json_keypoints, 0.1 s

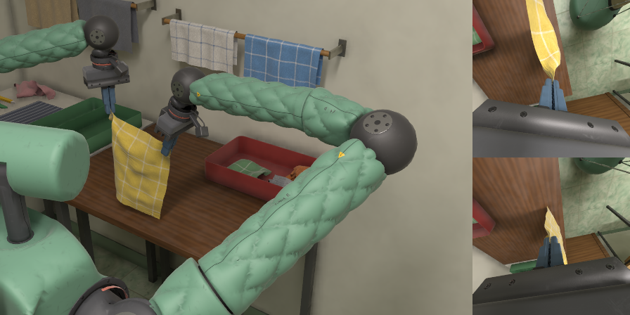R 573 120 243, -2 37 -93, -100 -4 1, 2. L 576 320 306, 0 0 -100, -88 47 0, 2. Camera -357 -710 903, 73 48 -48, 56 -83 2
{"right": {"points": [575.9, 75.0, 354.2, 584.1, 120.1, 242.8, 562.3, 119.3, 242.9]}, "left": {"points": [576.0, 320.5, 426.2, 566.7, 325.3, 306.2, 586.0, 315.0, 306.3]}}

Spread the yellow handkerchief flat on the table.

{"right": {"points": [567.4, 83.7, 372.0, 577.4, 117.7, 256.8, 554.5, 117.2, 257.0]}, "left": {"points": [567.1, 323.5, 420.6, 556.6, 327.0, 300.5, 578.2, 319.1, 300.6]}}
